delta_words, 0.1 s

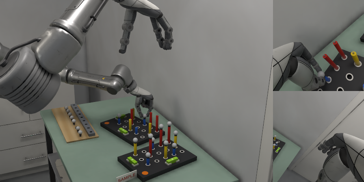R 17 228 939, 0 100 0, 92 0 40, 104, tips 9 -10 133, 25 112 135, 7 113 135, -11 113 131. L 38 715 1569, 1 100 1, -96 1 -28, 4, tips 16 -36 134, 17 -66 135, 7 -48 67, -11 -47 60. Base. Camera 792, 0 36 93, 100 0 0

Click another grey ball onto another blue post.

R right 1 L down 2 away 1 tipaway 0 close 4t499489496i502513496m500500500r500500500 B500500500
